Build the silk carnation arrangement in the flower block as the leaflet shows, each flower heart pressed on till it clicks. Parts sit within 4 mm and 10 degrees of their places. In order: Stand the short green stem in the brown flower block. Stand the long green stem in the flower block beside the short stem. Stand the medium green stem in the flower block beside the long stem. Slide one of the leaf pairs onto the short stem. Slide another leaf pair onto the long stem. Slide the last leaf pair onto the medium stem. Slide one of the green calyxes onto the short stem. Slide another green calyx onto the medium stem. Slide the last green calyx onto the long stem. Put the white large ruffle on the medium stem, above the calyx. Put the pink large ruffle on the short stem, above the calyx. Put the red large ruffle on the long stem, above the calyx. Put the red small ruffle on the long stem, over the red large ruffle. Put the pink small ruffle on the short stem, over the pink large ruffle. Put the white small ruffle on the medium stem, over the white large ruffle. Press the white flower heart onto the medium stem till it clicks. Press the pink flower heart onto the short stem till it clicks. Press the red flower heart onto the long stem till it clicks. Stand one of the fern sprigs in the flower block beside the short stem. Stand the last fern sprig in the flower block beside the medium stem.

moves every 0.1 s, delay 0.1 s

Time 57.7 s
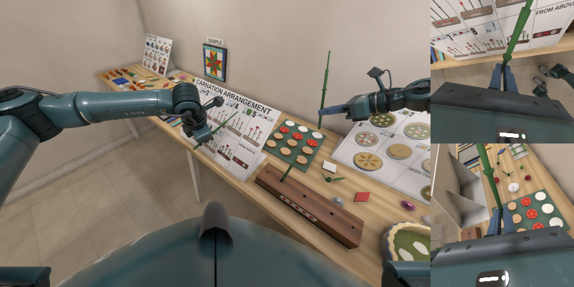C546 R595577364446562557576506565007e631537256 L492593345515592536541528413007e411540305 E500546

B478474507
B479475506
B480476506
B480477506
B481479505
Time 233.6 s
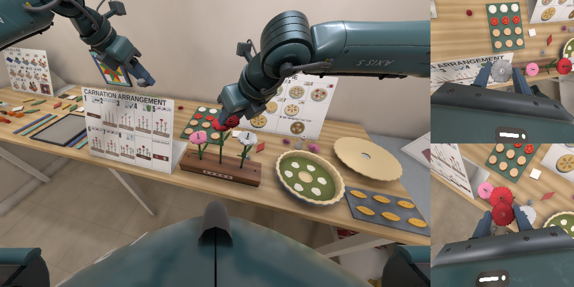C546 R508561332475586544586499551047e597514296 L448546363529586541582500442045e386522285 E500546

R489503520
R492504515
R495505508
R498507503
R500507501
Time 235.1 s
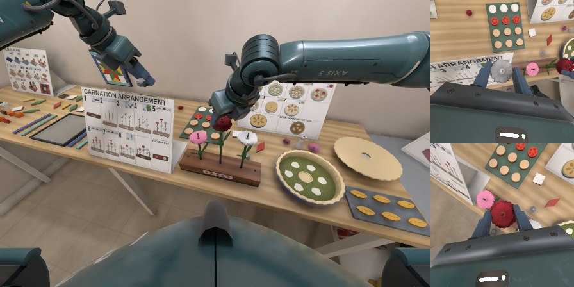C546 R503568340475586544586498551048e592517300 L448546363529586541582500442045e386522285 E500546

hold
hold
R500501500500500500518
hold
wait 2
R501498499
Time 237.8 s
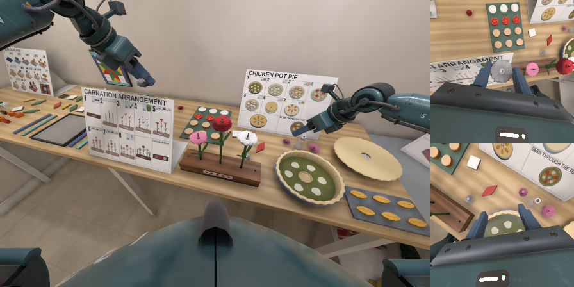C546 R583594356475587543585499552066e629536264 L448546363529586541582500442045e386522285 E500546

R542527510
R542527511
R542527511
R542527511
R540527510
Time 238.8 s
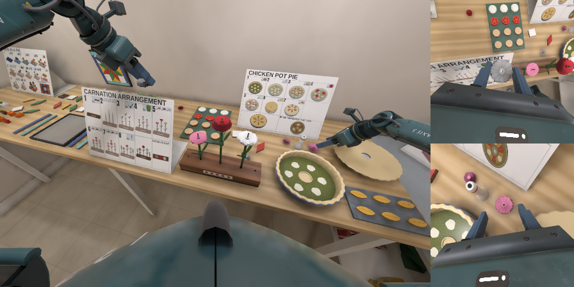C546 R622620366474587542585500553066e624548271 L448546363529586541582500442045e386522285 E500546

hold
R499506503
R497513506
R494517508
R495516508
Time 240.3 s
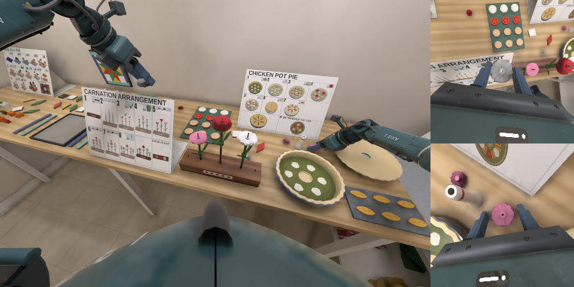C546 R618632372474587542585500552058e618556280 L448546363529586541582500442045e386522285 E500546

hold
hold
hold
R500500500500500500492
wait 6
R499489499500501500500
R497477497500502500500e511481491
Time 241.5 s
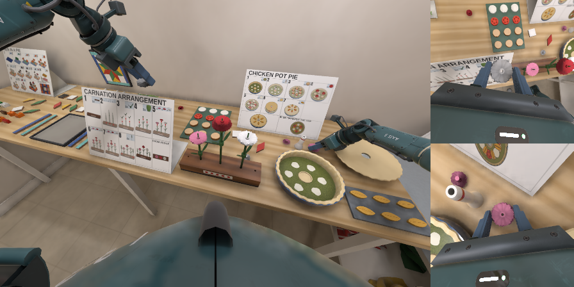C546 R618632371474587542585500552046e618556280 L448546363529586541582500442045e386522285 E500546

R492466489499505499500
R485461481500509500500
R479461475500512500500
R476462472500514501500
R476462472499514501500
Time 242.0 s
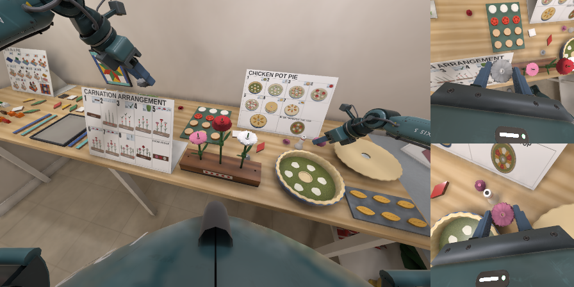C546 R612612363483587546593498538046e627542267 L448546363529586541582500442045e386522285 E500546

R476463471499514501500
R477463472499514500500
R477462472500514500500
R477462471500515500500
R477463471499515500500
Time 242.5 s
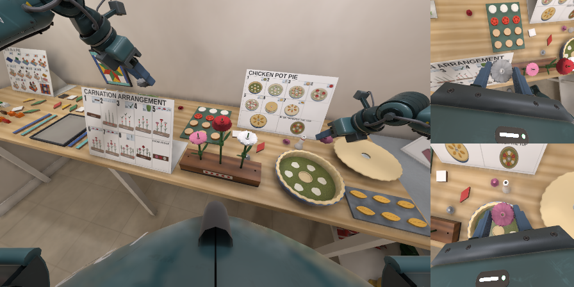C546 R599591347496586550599498511046e633537251 L448546363529586541582500442045e386522285 E500546

R477462471499514500500
R476462472499514500500
R476463472499514500500
R474465471499514500500
R470467471499513500500e495483518
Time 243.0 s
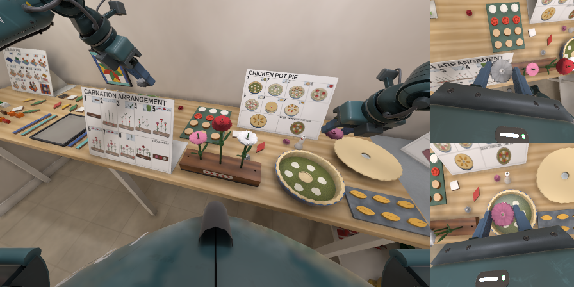C546 R587570331510586550599498483046e633535248 L448546363529586541582500442045e386522285 E500546

R466469473499512500500e491477526
R462473475499511500500e487473533
R459478476499510500500
R455483478499508500500
R451487480498506500500
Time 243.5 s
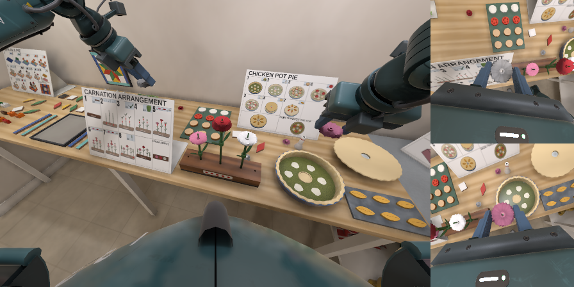C546 R567555317520585548593499463046e628523263 L448547363529586541582500442045e386522285 E500546

R449491482498505500500e460464543
R447495484499504501500e453460536
R446498486499502501500e448459530
R447500487499502500500e444465528
R447502489499502500500
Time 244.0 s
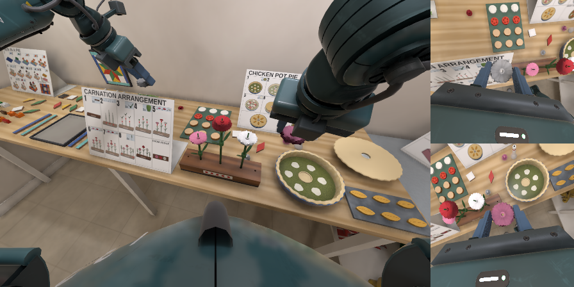C546 R539552308523585546590499456046e605502283 L448546363529586541582500442045e386522285 E500546

R446503491500502501500
R446506496500502501500
R447510502
R450515510499501500500
R454519518
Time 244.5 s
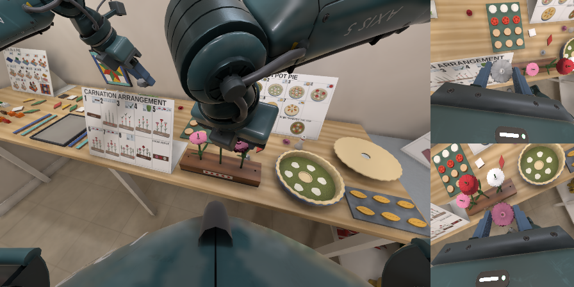C546 R509556306525586545588499452046e572493296 L448546363529586541582500442045e386522285 E500546

R459523525500500501500
R464526531501500501500
R470527535
R473528538
R475529539
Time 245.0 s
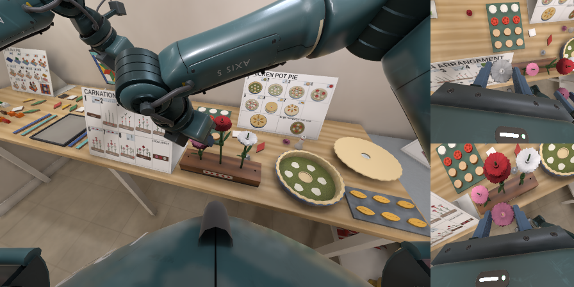C546 R489569320526586545587499451046e550502302 L448546363529586541582500442045e386522285 E500546

R477527537
R483522530
R488515521
R494508511
R499502504500500500500
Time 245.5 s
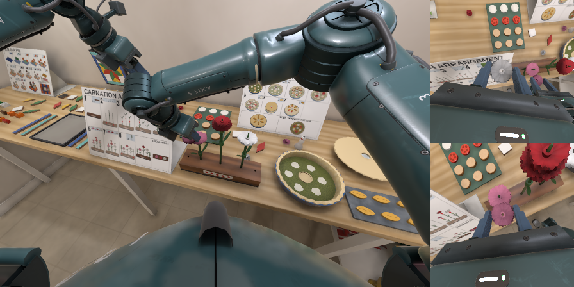C546 R479581335525586545587500451046e539513305 L448546363529586541582500442045e386522285 E500546

R501500501
hold
R501501501
R504501507
R507501513
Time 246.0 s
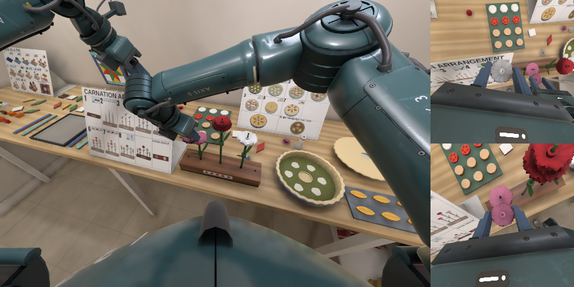C546 R479581336525586545587500452046e539514305 L448546363529586541582500442045e386522285 E500546

R511502518
R512503520
R508504515
R505505509
R502506503
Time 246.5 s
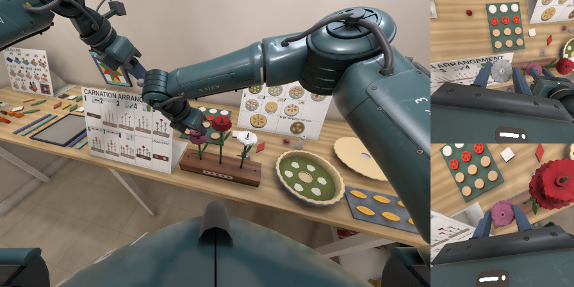C546 R484582345525586545587499451046e542515307 L448546363529586541582500442045e386522285 E500546

R500507501
hold
hold
R500500499
hold
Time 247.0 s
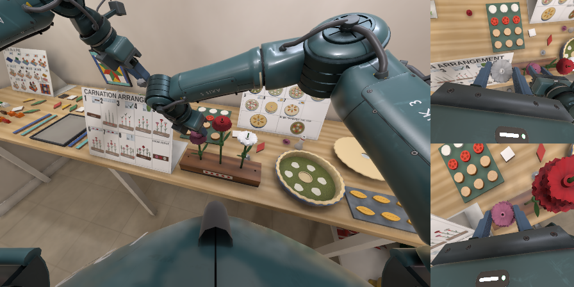C546 R484585346525586545587499451046e542517307 L448546363529586541582500442045e386522285 E500546

R500501500500500500509
R500504500
R500508500
R500509500
R500507500
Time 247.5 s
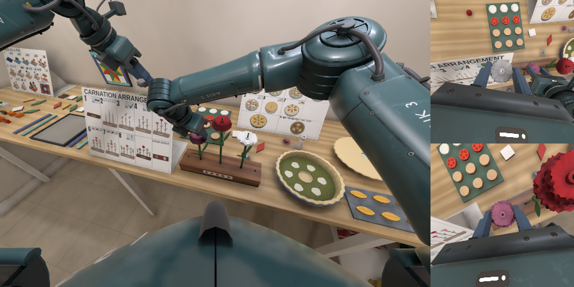C546 R484587345525586545587499451047e542518308 L448546363529586541582500442045e386522285 E500546

hold
hold
R500501500500500500519
hold
hold
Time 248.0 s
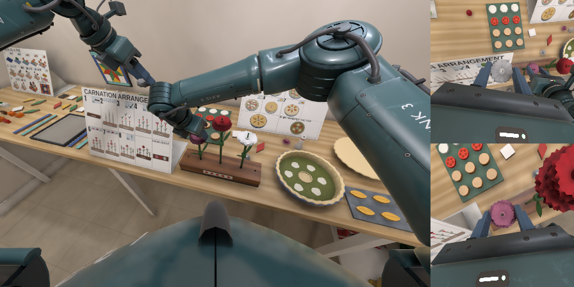C546 R484588345525586545587500452056e542518308 L448546363529586541582500442045e386522285 E500546

hold
R500499499
R498491495
R495480491500499500500
R494467490500495500500
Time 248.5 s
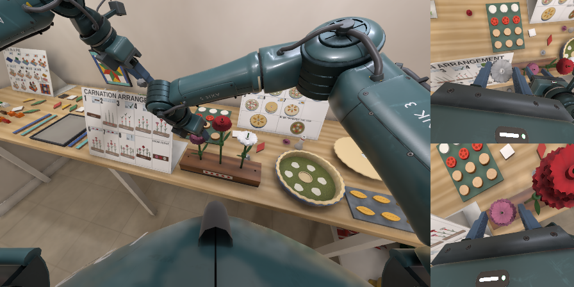C546 R484586344525586545588499452066e542518307 L448546363529586541582500442045e386522285 E500546

R494457492500491500500
R496453496500486500500
R499454500500483500497
R505459503500482500500
R511466505500482500500
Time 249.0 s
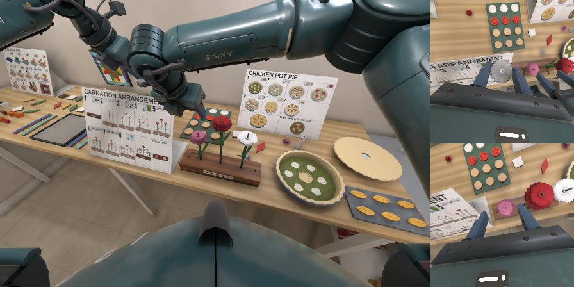C546 R482562341514586550596499473063e548506304 L448546363529586541582500442045e386522285 E500546

R520475508500482500500
R529484510499482500497 L502500499
R537492512500482500500 L508501497500496500500
R542498513500482500500 L516502493500492500500
R544500513500482500500 L527504488500488500500
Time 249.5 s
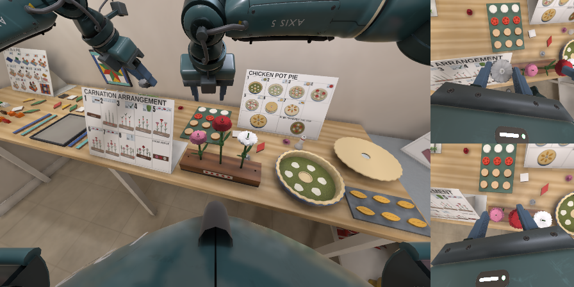C546 R497552347497586551600498508060e570503302 L451547361528586543584500446045e386522285 E500546

R543502512500482500500 L535506484500485500500
R541505512500482500500 L539506481500483500500
R540509511499482499497 L541505480500483500500
R537513510500481499496 L543505479500484500500
R534517510500481500500 L544505479499486500500e535482519
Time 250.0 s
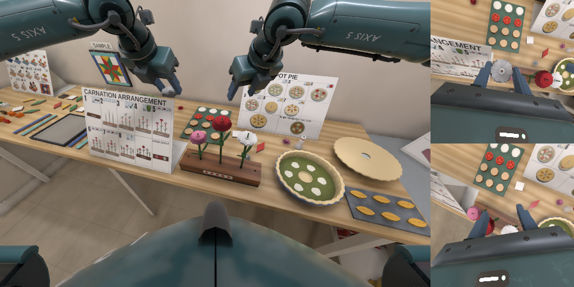C546 R520555353481587546591498541056e597513296 L471550352514586549596500472045e394517291 E500546

R531522508500482500500 L545504478499488500500
R528526507500482500500 L545502478500490500500
R525531506500482500500 L545502478500492500500
R523535506500482500497e514521491 L545501478500494499500
R520539505500481500496e510519493 L546502478500495499500
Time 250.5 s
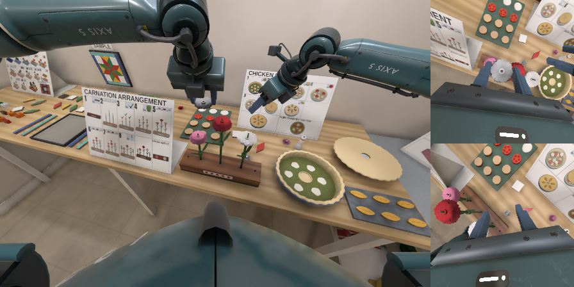C546 R535570358466587536571499570053e611526289 L495552339504586550600500491045e416508301 E500546

R518543504500481500500 L545505478500496500500
R518544503500482500500 L543512480500497500500
R517544503501482499500 L541520481500497499500
R517544503501482499500 L535529483e539506504
R516542503500483500500 L529533486
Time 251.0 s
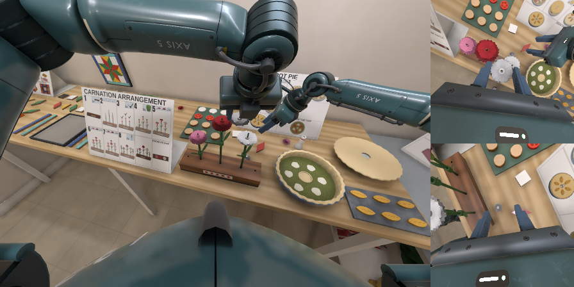C546 R545593359456587521542499591052e614538286 L519559328501586550600499498045e441506305 E500546

R513533502500486500500 L520529491500500500500
R509523501500490500500 L512522494
R504511501500495500500 L505511497
L501504499
R500500500
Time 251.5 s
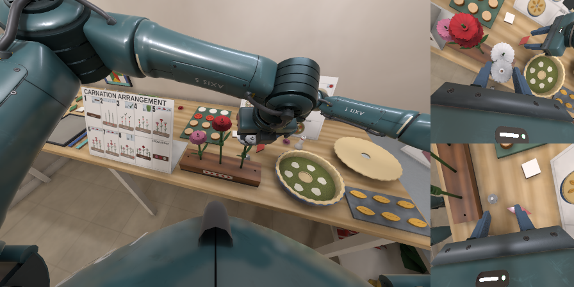C546 R550607360452587512524500597052e613546288 L527570324501586550600499499045e452511306 E500546

hold
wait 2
L499499500
hold
hold
L500500501
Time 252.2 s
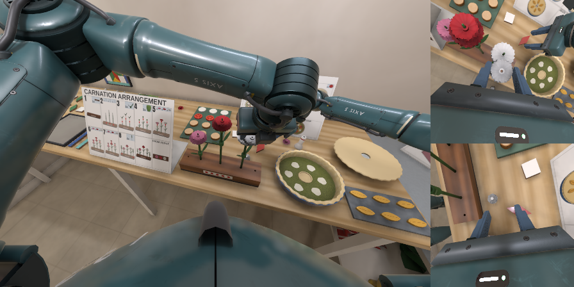C546 R550607360452587512524500597052e613546288 L527570324501587550600499499045e452511306 E500546

hold
hold
L500501507
L500501515
L500502521
